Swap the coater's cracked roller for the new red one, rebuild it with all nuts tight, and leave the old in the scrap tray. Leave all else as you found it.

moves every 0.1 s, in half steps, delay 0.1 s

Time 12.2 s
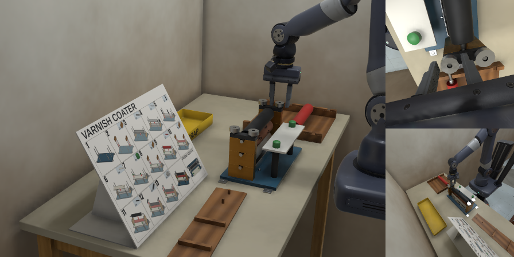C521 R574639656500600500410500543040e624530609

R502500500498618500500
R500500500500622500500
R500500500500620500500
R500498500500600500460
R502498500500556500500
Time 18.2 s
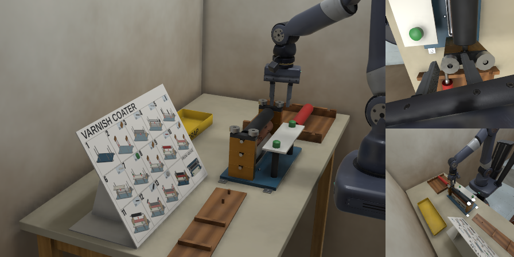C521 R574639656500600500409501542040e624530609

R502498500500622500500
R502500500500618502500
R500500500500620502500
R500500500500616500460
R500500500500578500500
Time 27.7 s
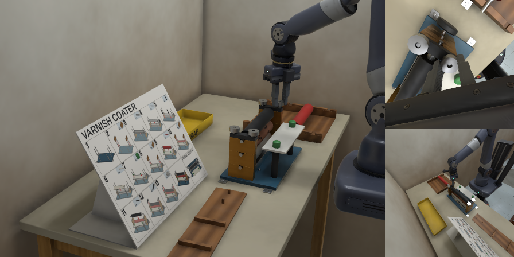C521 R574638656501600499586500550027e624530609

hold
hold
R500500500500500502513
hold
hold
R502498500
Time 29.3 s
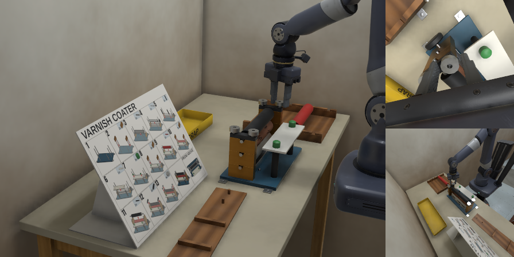C521 R574638656500600500560500420040e624530609

R500500500500614502500
R502498498498614500500
R502498500498616500500
R500500500500616500500
R500500500500614500500
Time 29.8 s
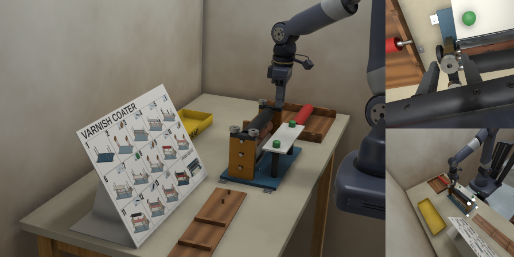C521 R574638656500600500458500409040e624530609

R500500500498614502500
R502500500498614502500
R502500500500616500500
R500498500500614500500
R500498500500614500500
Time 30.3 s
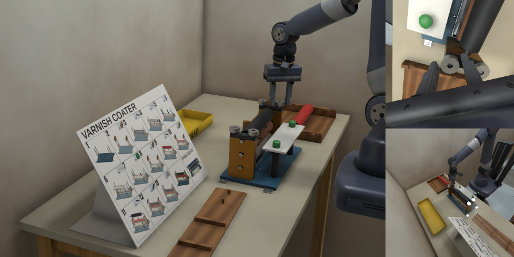C521 R574638656500600500400500493040e624530609

R502500500498616500500
R502500500498616502500
R500500500500594500460
R500500498500552500500
hold
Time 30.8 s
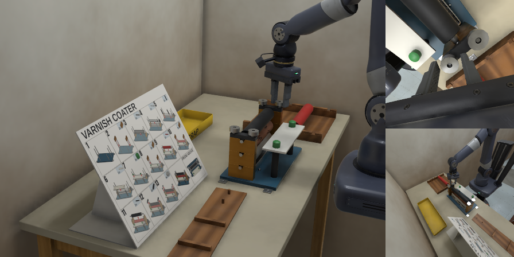C521 R574638656500600500445500584030e624530609

R502498500500502500500
R502498500500482500500
R502498500502438500500
R502498500502402500500
R502498500502390500500
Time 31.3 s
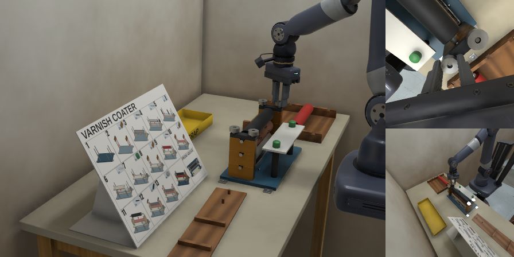C521 R574638656500600500431500573027e624530609

R502498500502388500500
R502496500502386500500
R502496500502388500500
R500496500502390500500
R500496500502388500500
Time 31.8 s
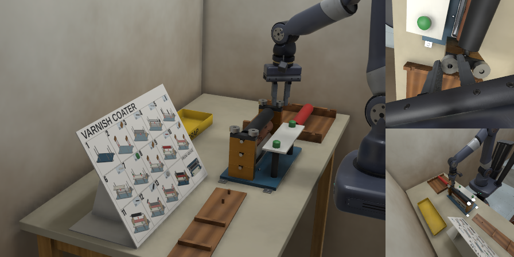C521 R574638656500600499403500477027e624530609

R500496500502388500500
R500496500502388502500
R500494500502388502500
R500494500502390500500
R500494500502390500500
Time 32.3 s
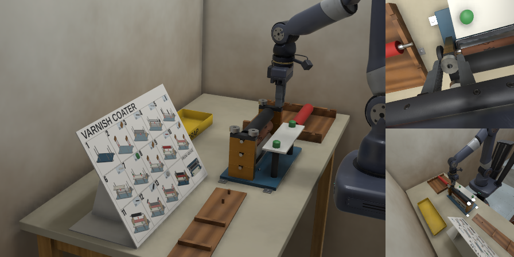C521 R574638656500600499472500404027e624530609

R500494500502386502500
R500494500502388500500
R500494500502386500500
R500494500502386502500
R500492500502388502500
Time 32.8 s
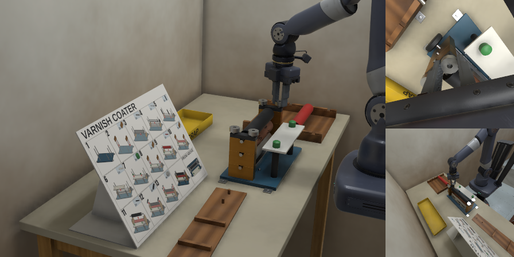C521 R574638656501600499569499428027e624530609

R502494498502388500500
R502500498500404500500
R502500500500450500500
R500500500500484500500
hold
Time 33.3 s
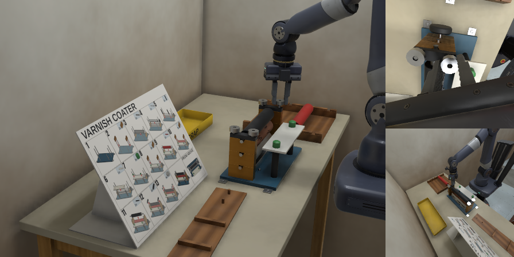C521 R574637656500600500600500505027e625530608

hold
R502480500500500500500
R500460502500504500500
R488454508500528500500
R472458519500556500500
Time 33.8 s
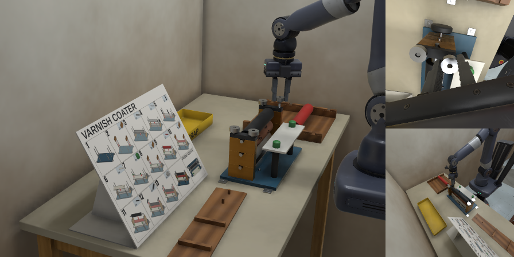C521 R574633656500600500600500505027e626529607

R446470541498576500500
R422486559498588500500
R406498566500590500500
R402500569500592500500
R404508569500592502500
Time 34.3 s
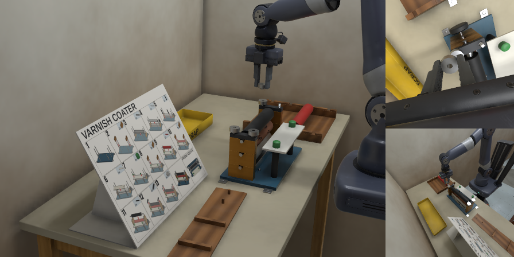C521 R558627668501600500580499440027e615534616

R411520565500592502500
R422548557500592502500
R434576549502592500500
R453598534502590500500
R467610522502590502500
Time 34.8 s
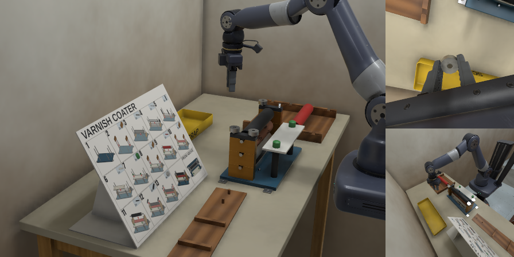C521 R533640686501600500498500400027e592553635

R481618515500592502500
R490614508500590502500
R497596504500582502500
R500574502500570500500
R500552500500540500500
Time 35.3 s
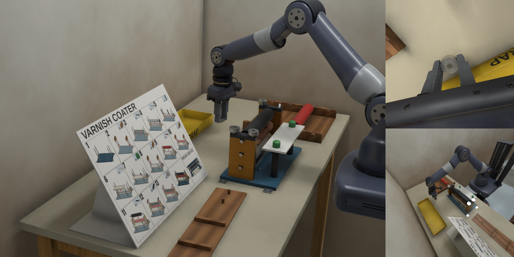C521 R529667688500600499431500428027e584564641

R500540498
R502522498
R502506500502500500517
hold
R502500498500500500500
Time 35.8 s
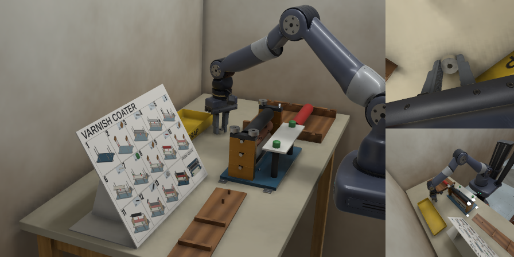C521 R529676689500600500419500441027e582569643

R502498498
hold
hold
R502466500
R502430498500506500500
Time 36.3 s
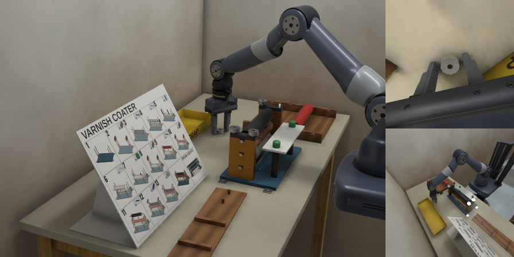C521 R529676688500600500419500442044e582569643

R505400497500534500500
R507388495500566500500
R514378490500588500500
R522376482498600502500
R538380469498606502500
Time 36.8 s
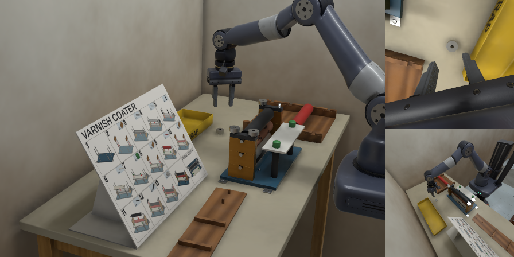C521 R531647687500600500400500490044e589556637

R555396455498608500500
R574426441498610500500
R589458429498608500500
R593484426498606500500
R589502427498608498500
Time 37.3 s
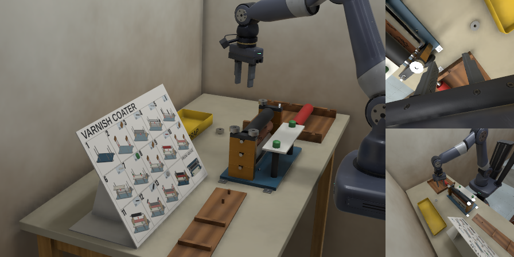C521 R549627672499600500438500579044e607539622

R570524444498598498500
R543540467500580500500
R519542487500548500500
R507536495
R500530500
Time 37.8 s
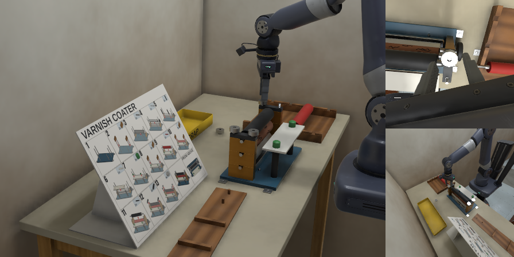C521 R562635662500600500503500600044e617532614

R500524500
R500514500
hold
hold
hold
R502498500500500500460
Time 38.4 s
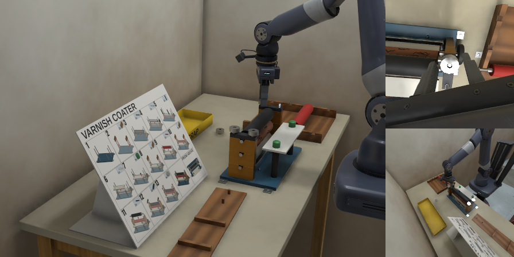C521 R562639662500600500503500600044e615533615

R502500500500500500460
R500500500500500500460
hold
hold
hold
R500498500500474500500
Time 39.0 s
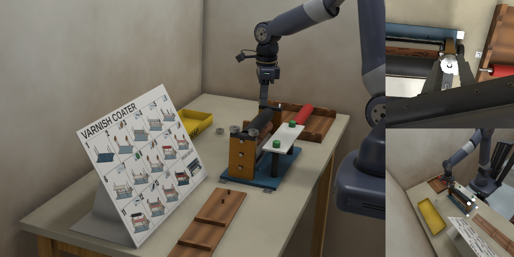C521 R562639662500600500503500600027e615533615

R500498500500426500500
R500498500500394500500
R500498500502382500500
R500498500502380500500
R500498498502382500500
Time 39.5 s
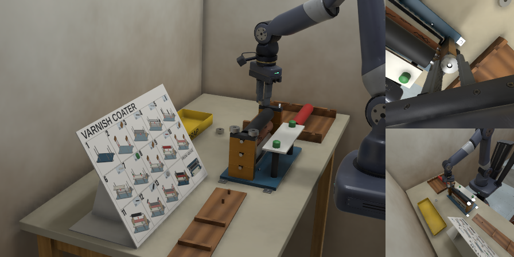C521 R562639662500600500430500571027e615533616

R500498498502382500500
R502498498502380500500
R502498498502382500500
R502498498502382500500
R502498498502382500500
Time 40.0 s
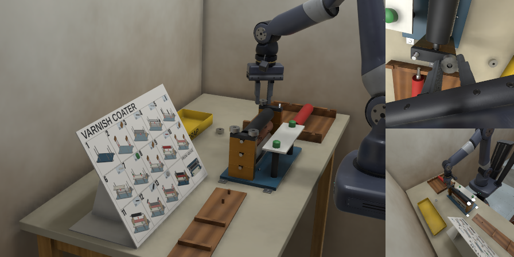C521 R561639662500600500402500480027e615533616

R502498498502380500500
R502498498502380500500
R502498498500380500500
R502498498502380500500
R502498498502382500500
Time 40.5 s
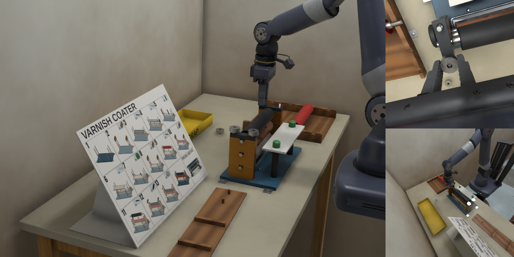C521 R561639662500600500475500403027e615533615

R502498500502380500500
R504498501502380500500
R504498501502382500500
R502498500502382500500
R502498500502380500500
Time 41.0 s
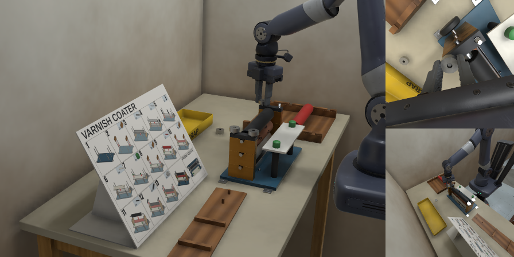C521 R561639662500600499575499434027e615533615

R502498500502380500500
R502498500502378502500
R502498500502382502500
R502498500502410502500
R502498500502456502500
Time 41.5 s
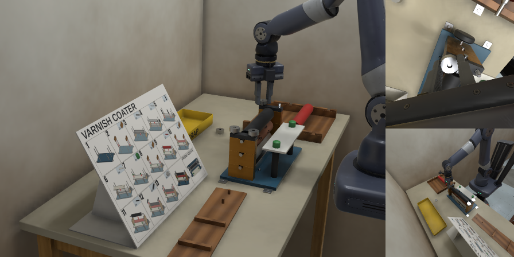C521 R562639662501600499592499539027e615534616

hold
hold
R502498500500500502513
hold
hold
hold
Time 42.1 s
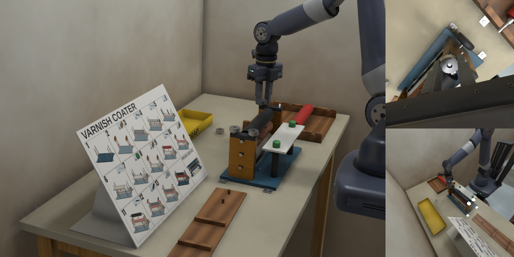C521 R562639662501600499583500556027e615533615

hold
hold
R500500500500508500500
R500500500500550500500
R500500500500596500500
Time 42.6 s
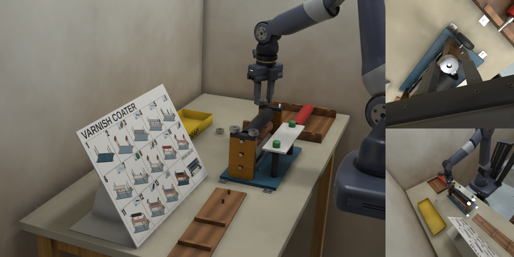C521 R562639662500600500591500542040e615533615

R502500500500616500500
R502500500500620500500
R500498500500620500500
R500498498500618500500
R500500498498622500500
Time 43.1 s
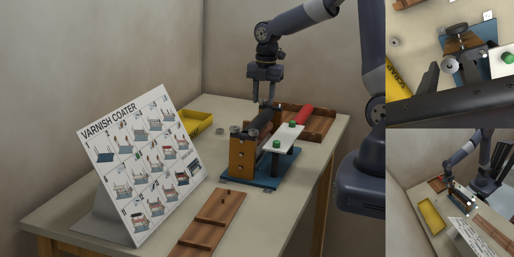C521 R561639662500600500585500448040e615533615

R502500500498620502500
R502500500500622502500
R502498500500618500500
R500498500498620500500
R500500500498618500500
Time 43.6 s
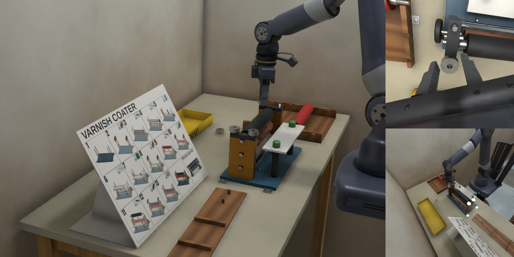C521 R562639662500600500490500401040e615533615

R502500500500620500500
R502498500500622500500
R500498498498622500500
R500500500498620502500
R502500500500618500500
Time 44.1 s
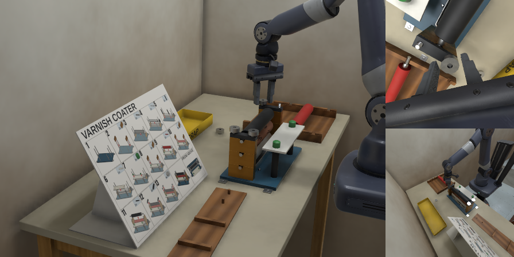C521 R561639662500600500403500477040e615533615

R502498500500620500500
R500498500500622500500
R500500500500620500500
R502500498500620500500
R502500498500620502500
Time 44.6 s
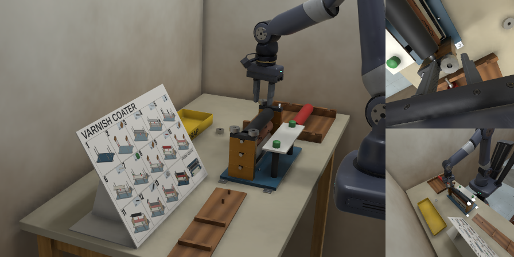C521 R562639662501600500438500578040e615533615

R502498500500620502500
R500498500498612500460
R500500500500570500500
R500500500500526500500
hold
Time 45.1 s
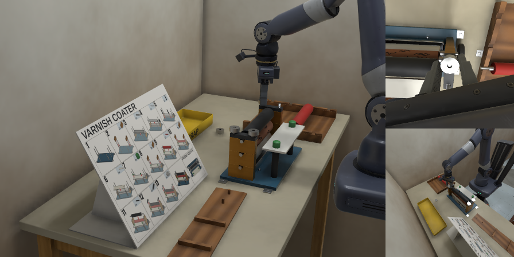C521 R562639662500600500509500600028e615533615

hold
hold
R502498500500492500500
R502498500500450500500
R502498500500404500500
R502498500502386500500
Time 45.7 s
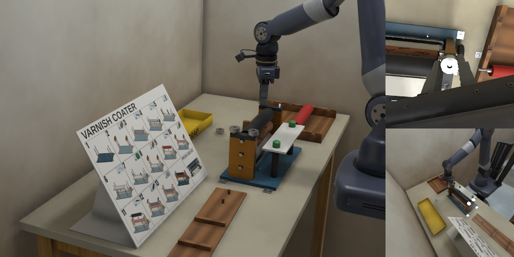C521 R561639662500600500493500600027e615533615

R502498500502380500500
R502498500502378500500
R502498500502378500500
R502498500502382500500
R502498500502380500500
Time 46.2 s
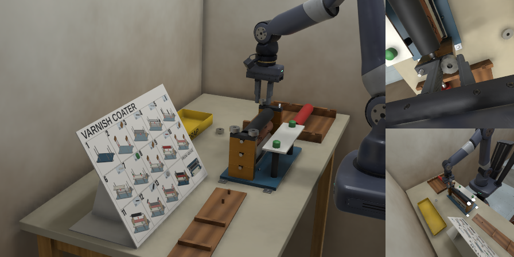C521 R561639662500600499404501529027e615533615

R502498500502378500500
R502498500502378500500
R502498500502382500500
R502498500502380500500
R502498500500380500500
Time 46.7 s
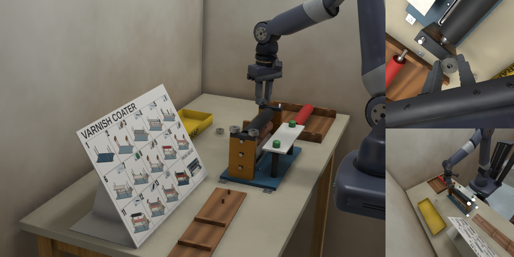C521 R561639662500600500433500426027e615533615

R502498500500382500500
R502498500500380500500
R502498500502380500500
R502498500502380500500
R502498500502380500500
